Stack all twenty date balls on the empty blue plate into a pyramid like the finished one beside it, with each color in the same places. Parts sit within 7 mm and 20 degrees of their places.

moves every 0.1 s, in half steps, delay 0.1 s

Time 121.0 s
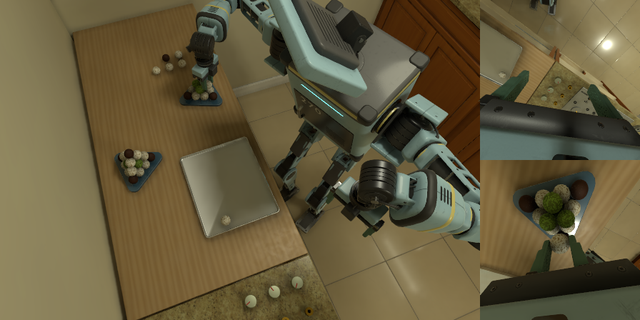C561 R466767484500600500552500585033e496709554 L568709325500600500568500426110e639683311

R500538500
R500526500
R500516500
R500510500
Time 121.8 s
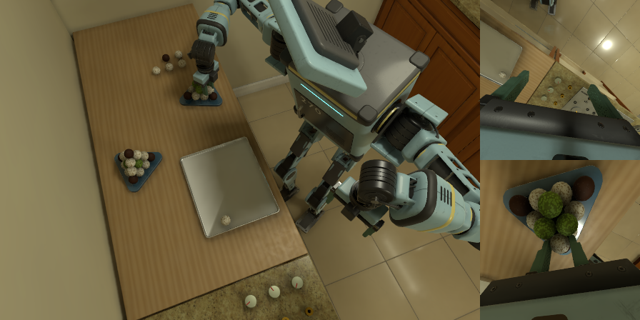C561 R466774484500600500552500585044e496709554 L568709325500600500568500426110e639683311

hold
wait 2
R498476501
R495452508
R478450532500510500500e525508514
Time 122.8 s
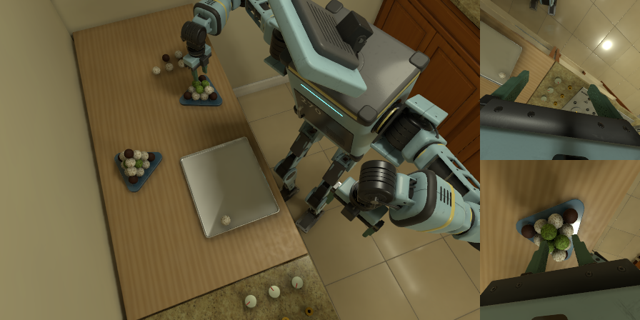C561 R454764499501600499566500575044e504710558 L568709325500600500568500426110e639682311

R439520586503524501500e516502507
R440524583503524501500e508502503
R442528582500524500500e500502500
R444530577500524500500e490500495
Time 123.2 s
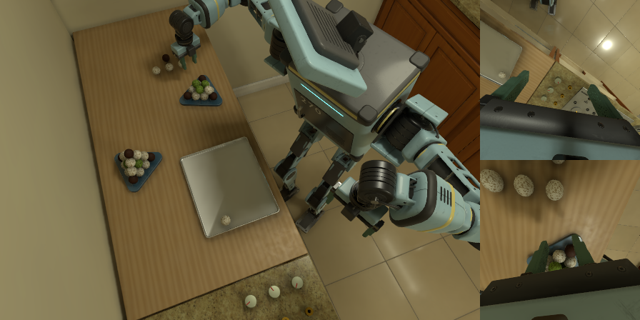C561 R439770520501600499580500560044e506711559 L568709325500600500568500426110e639682311

R449530569503524501500e487502494
R462526551503520501500
R473518536501516502500
R486510520501510502500
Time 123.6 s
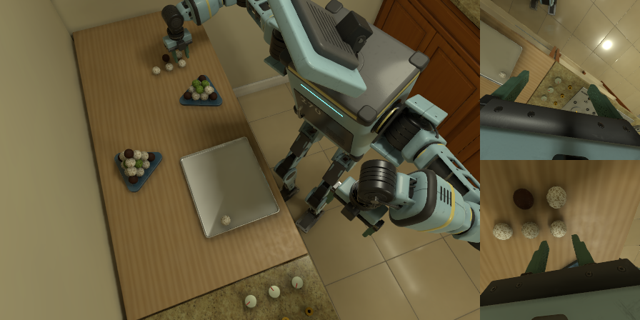C561 R432775529501600500587500549044e503711558 L568709325500600500568500426110e639683311

hold
hold
hold
hold
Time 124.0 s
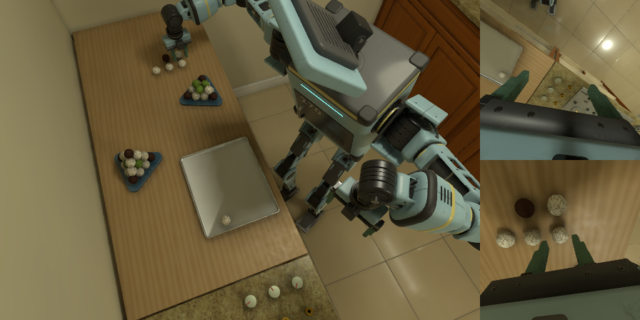C561 R432775530500600500588500548044e503711558 L568709325500600500568500426110e639683311

R498522501
R498542501500500500497
R500542500
R501528497500500500497
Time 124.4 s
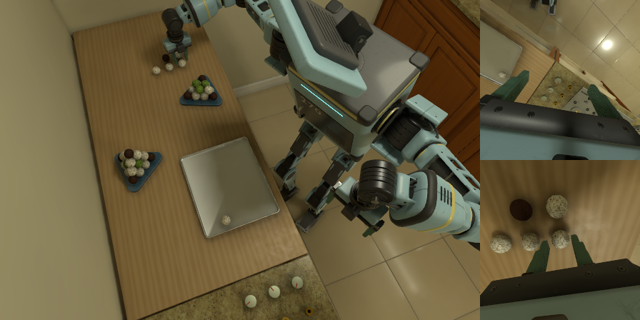C561 R431782530500600500588500548041e502711557 L568709325500600500568500426110e639683311

R501516497
R500508500500500500497
hold
R500500500500500500497
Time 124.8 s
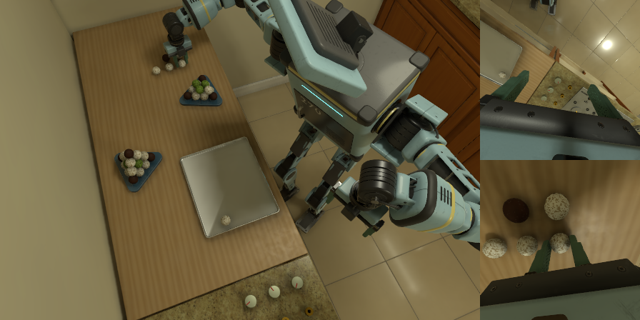C561 R431784530500600500588500548035e501711557 L568709325500600500568500426110e639683311

R500500500
hold
R500496500
R502478499500500500497
R506458493500502500496
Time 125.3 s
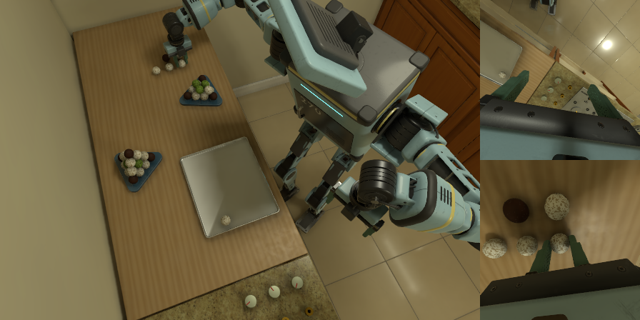C561 R432782530500600500588500548033e502710557 L568709325500600500568500426110e639683311

R519446476500512500508e518504508
R533444457500524500500
R545448444500528500500
R555456436500528500500
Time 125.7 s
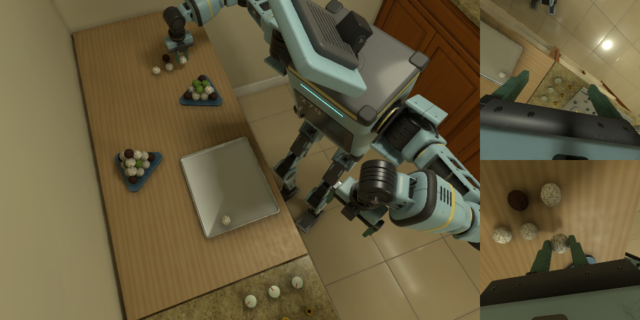C561 R437772524500600500593500537032e506710559 L568709325500600500568500426110e639683311

R557464431499530498500e510502505
R556472429497530499500e505506502
R553480432497530499500e500502500
R551488438499528498500e492500497
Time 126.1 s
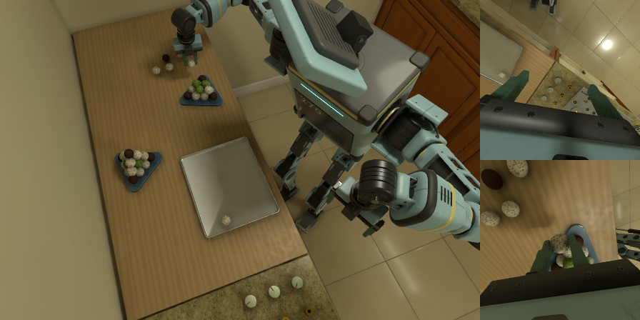C561 R449764509499600500599501516032e508711560 L568709325500600500568500426110e639682311

R539502451500524500500e492500497
R524510467500520500500e496502500
R513510484499512498500e498502501
hold
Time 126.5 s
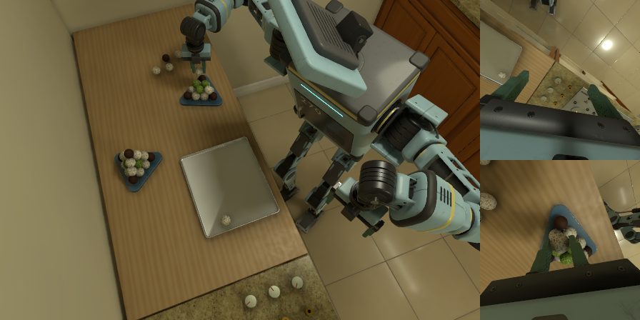C561 R457765500500600500600500498032e506711559 L568709325500600500568500426110e639683311

hold
hold
R498520501500502500500
R498540501
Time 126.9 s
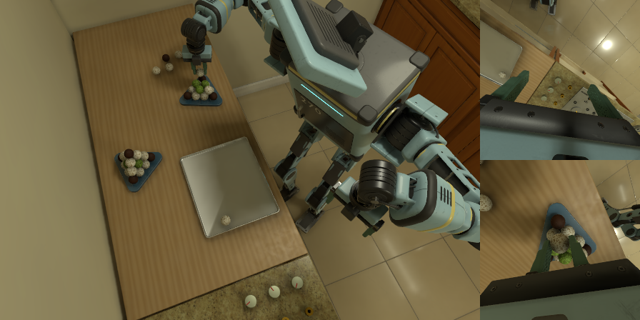C561 R457766500500600500600500498032e506711559 L568709325500600500568500426110e639683311

R498540501
R500528500
R500516500
R500510500
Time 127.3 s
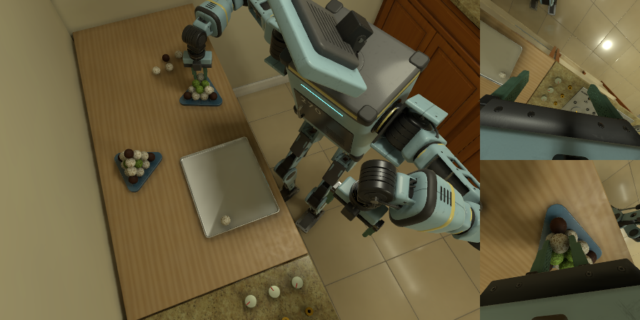C561 R457773500500600500600500497032e506710559 L568709325500600500568500426110e639683311

hold
R500502500500500500511
hold
hold
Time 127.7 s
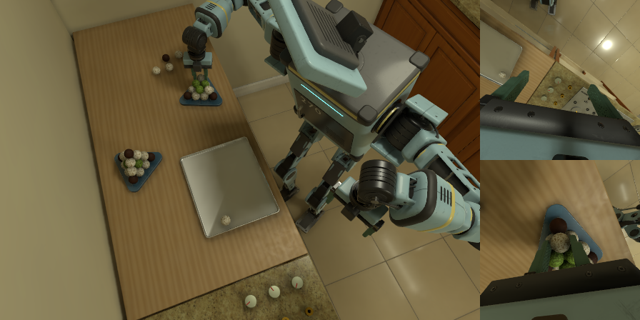C561 R457774500500600500600500497043e506710559 L568709325500600500568500426110e639683311

hold
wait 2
R499476503
R491452505500502500500e503504501
R467450521500512500500e497508499
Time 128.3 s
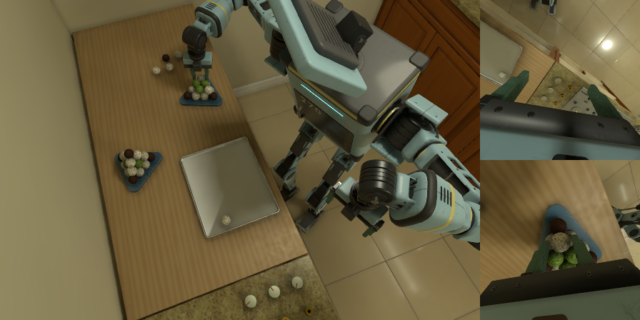C561 R456770500500600500600500497043e506710559 L568709325500600500568500426110e639682311

R440464540500522500500
R421486552500528500500
R412506555500530500500
R413522557500530500500e463500482
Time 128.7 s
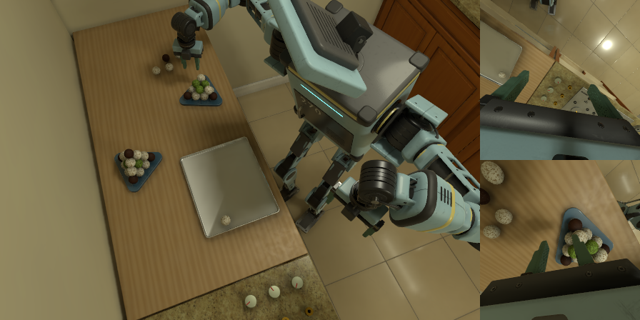C561 R440765510500600500597499477043e502710557 L568709325500600500568500426110e639683311

R415532556501528502500e466504483
R420536554501528502500e459500477
R428534547501528502500e462498478
R445532536503526501500
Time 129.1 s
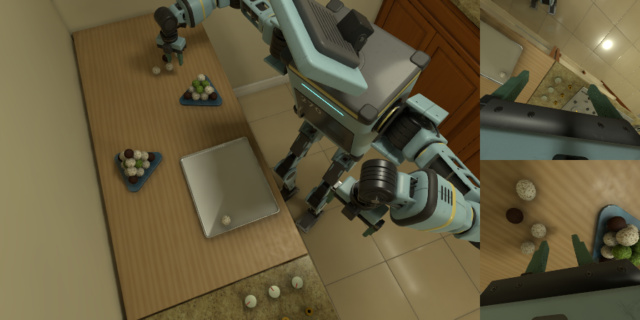C561 R425771521501600499591499459043e493710552 L568710325500600500568500426110e639683311

R460520524501522502500
R482518515502512499500
R493504505501504502500
hold
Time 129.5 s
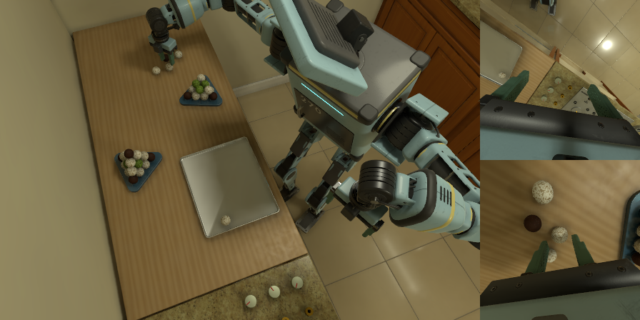C561 R417775525500600500585499448043e490710550 L568709325500600500568500426110e639682311

hold
hold
R500522500
R502544499500500500497
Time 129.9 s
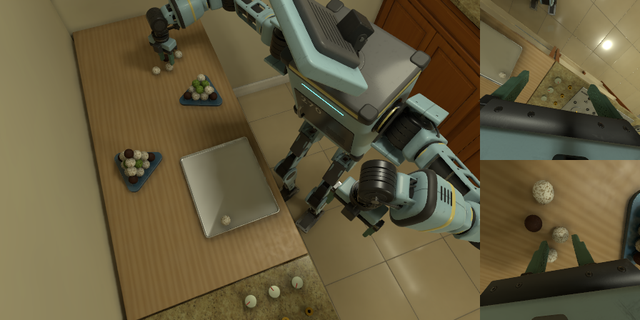C561 R417775525500600500585500448043e490710550 L568709325500600500568500426110e639682311

R500542500
R499528498500500500497
R499516498
R500508500500500500497
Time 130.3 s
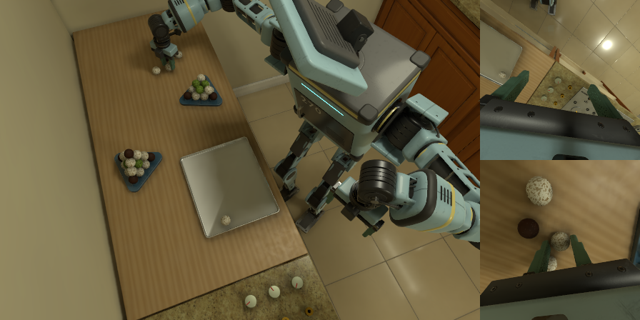C561 R418784525500600500585500448038e488710549 L568709325500600500568500426110e639682311

hold
R500500500500500500497
hold
hold
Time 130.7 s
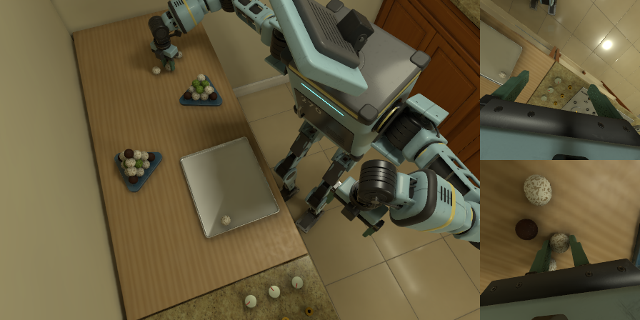C561 R418784525500600500585500448033e488710549 L568709325500600500568500426110e639682311

R502478499
R506458493500502500500
R520448473500510500497
R533448451500518500496
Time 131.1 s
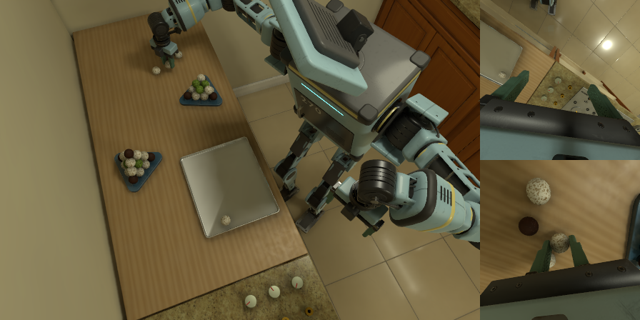C561 R419777522500600500584500445033e490709551 L568709325500600500568500426110e639682311

R545454438500524500508e517504511
R551462431500524500500e511508506
R551468427499524498500
R552472424499524498500
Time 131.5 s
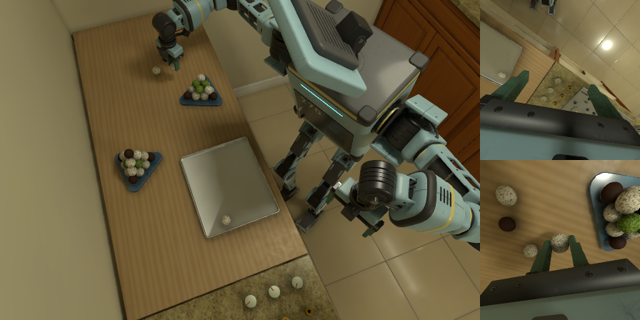C561 R430768508500600500572501431032e493710552 L568709325500600500568500426110e639683311

R554478424499524498500
R555482425498524501500
R552488429498524501500
R546494435499524498500
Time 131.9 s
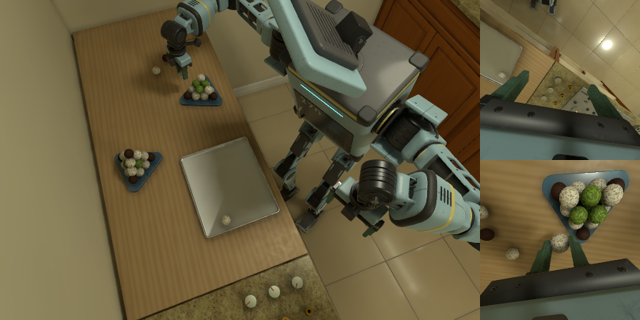C561 R442764492499600500559501419032e492709551 L568709325500600500568500426110e639683311

R535504450499522498500
R524512467500518500500
R511510485
R502502495
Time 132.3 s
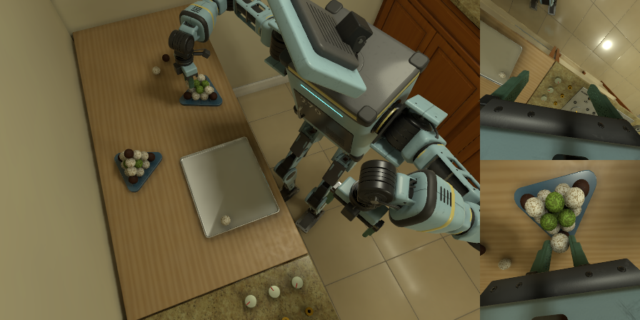C561 R447765484500600501548501412032e489708549 L568709325500600500568500426110e639683311

R500500500497500499500
R500500500
R500500500500500500500
R500502500
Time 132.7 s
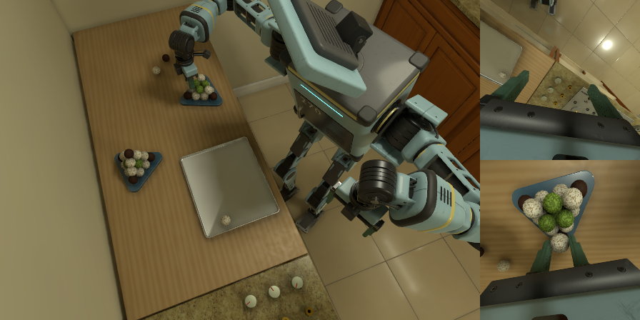C561 R447765484500600500548500412032e489708549 L568709325500600500568500426110e639683311

R500520500e497506499
R498540501e497508499
R498538501
R501528502
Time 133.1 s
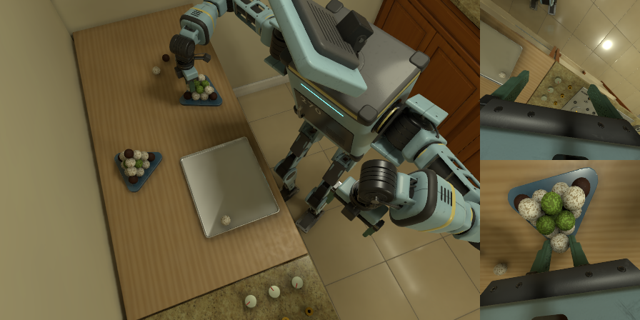C561 R447771484500600500548500412032e488709549 L568709325500600500568500426110e639682311

R501516502
R500510500
hold
R500502500500500500511
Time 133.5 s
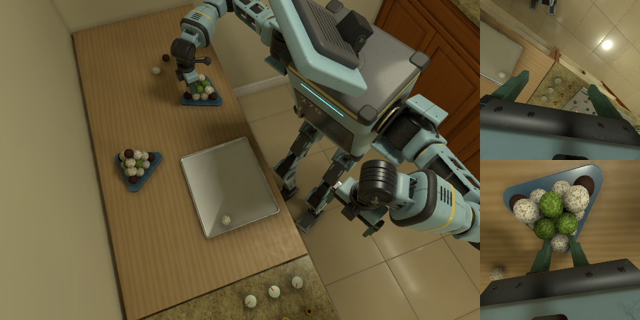C561 R447774484500600500548500412032e488709549 L568709325500600500568500426110e639682311

hold
hold
hold
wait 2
R496476501
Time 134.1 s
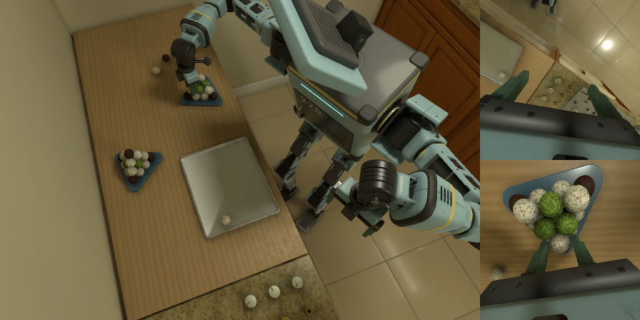C561 R447774484500600500548500412043e488709549 L568709325500600500568500426110e639682311

R490456508
R468454527
R445466547
R429482560
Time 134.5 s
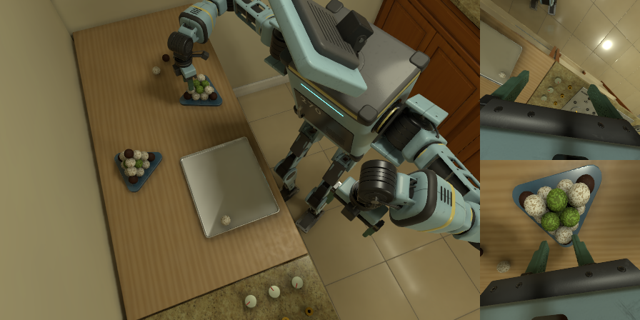C561 R440765490500600500548500412043e489709550 L568709325500600500568500426110e639682311

R424496564
R422504564e486504491
R422510564e480506486
R422518564
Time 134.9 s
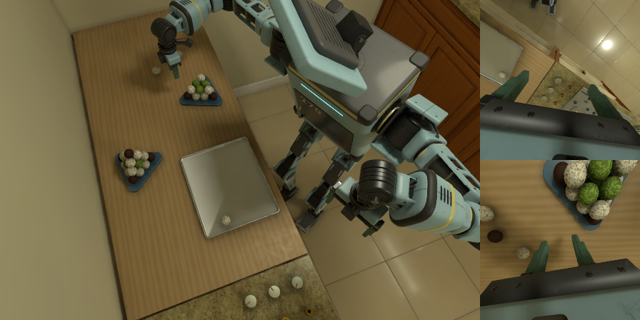C561 R426765502501600499548499412043e487709548 L568709325500600500568500426110e639683311

R421524562
R428530558503500501500
R438532550
R453532539
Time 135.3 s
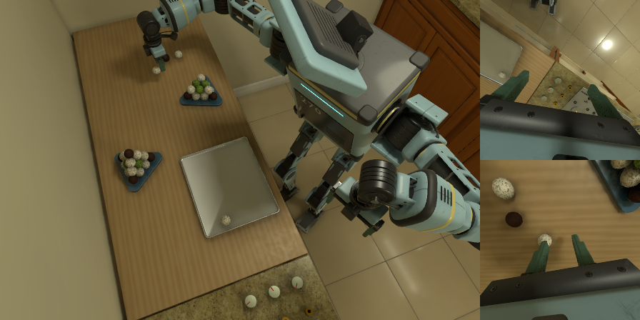C561 R410770515501600500548500412043e480709542 L568709325500600500568500426110e639683311

R468526527
R483516513
hold
hold
